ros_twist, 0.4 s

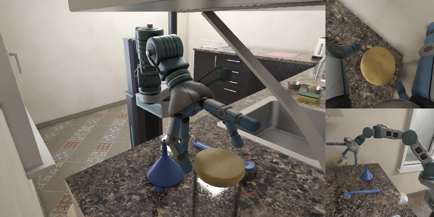R 715 -419 192, 70 -9 -71, -13 -99 0, 123, tips 0 -71 157, 124 0 138, 0 71 157, -124 0 138. Camera 927 -721 450, -71 57 -40, 63 77 -3

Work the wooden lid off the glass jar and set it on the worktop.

twist: {linear: {x: 0.025, y: -0.003, z: -0.030}, angular: {x: 0.00, y: 0.00, z: 0.00}}
gripper: {position: 0.110}
thumb: {thumb_x: 0.000, thumb_y: 0.009, thumb_z: 0.000}
index: {index_x: -0.004, index_y: 0.000, index_z: 0.005}
middle: {middle_x: 0.000, middle_y: -0.013, middle_z: 0.000}
ring: {ring_x: 0.006, ring_y: 0.000, ring_z: 0.004}
